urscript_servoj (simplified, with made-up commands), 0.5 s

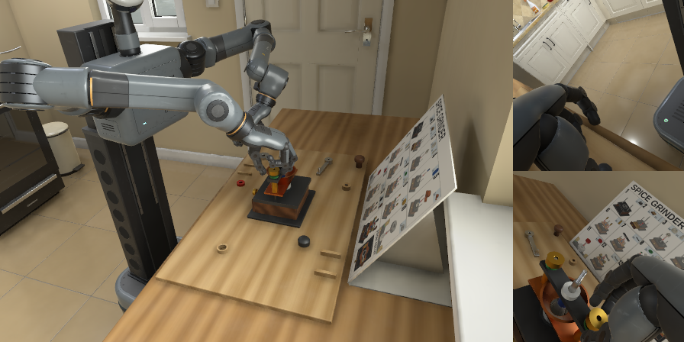R joints 108 76 -103 110 109 -35 12, 610 -129 156, -2 12 -99, 77 63 6, 29, tips 17 24 123, 26 69 125, 6 70 125, -13 40 66. L joints 65 86 -63 136 123 -59 -54, 379 120 52, 0 1 -100, 33 94 1, 30, tips 17 -15 108, 27 -78 109, 6 -44 74, -13 -40 66. Torso joints 585. Base. Camera 1003 -778 610, -48 71 -52, 85 53 -7
right: servoj([1.8896, 1.3318, -1.7961, 1.9235, 1.9072, -0.6191, 0.2122])
right: rq_move(177)
right: set_thumb([0.017, 0.024, 0.123])
right: set_index([0.026, 0.069, 0.125])
right: set_middle([0.006, 0.070, 0.125])
right: set_ring([-0.013, 0.040, 0.066])
left: servoj([1.1282, 1.4925, -1.0916, 2.3712, 2.1392, -1.0316, -0.9404])
left: rq_move(176)
left: set_thumb([0.017, -0.015, 0.108])
left: set_index([0.027, -0.078, 0.109])
left: set_middle([0.006, -0.044, 0.074])
left: set_ring([-0.013, -0.040, 0.066])
set_torso([0.585])
set_base([0.000, 0.000, 0.0000])

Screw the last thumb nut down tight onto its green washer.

right: servoj([1.4923, 1.0955, -1.2279, 1.4013, 2.3806, -1.2603, -1.0446])
right: set_index([0.025, 0.069, 0.125])
right: set_ring([-0.013, 0.040, 0.067])
left: servoj([1.1286, 1.4918, -1.0915, 2.3701, 2.1403, -1.0332, -0.9405])
left: rq_move(175)
left: set_thumb([0.017, -0.014, 0.108])
left: set_middle([0.006, -0.044, 0.075])
set_base([0.000, 0.000, -0.0004])
